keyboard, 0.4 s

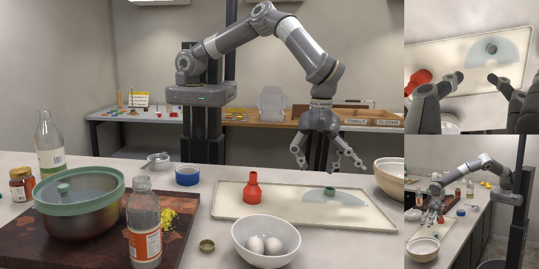R 344 324 782, 0 100 -3, 95 -1 -32, 50, tips 0 -29 176, 30 127 155, 0 44 178, -30 127 155. Base. Camera 445, 0 28 96, 100 0 0

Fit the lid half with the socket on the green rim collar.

> d63 f20 w26 i1 q12 j1
